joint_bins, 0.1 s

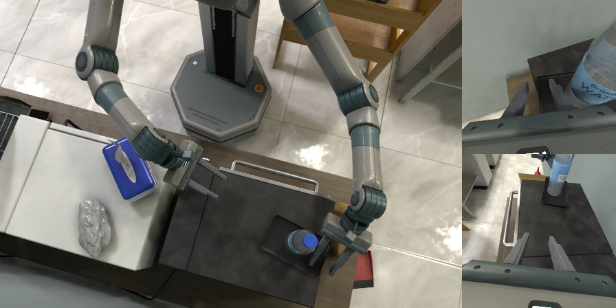R joints 67 -6 -61 70 -106 68 -26, 645 297 347, 2 70 -71, 100 -2 1, 50. L joints 33 53 -1 74 -120 68 -17, 732 671 309, 70 -4 -71, -6 -100 0, 52. Torso joints 877. Camera 792 404 1444, -22 -10 -97, -40 92 0

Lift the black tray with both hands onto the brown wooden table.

128 128 128 128 128 128 128 100 128 128 128 128 128 128 128 47 128
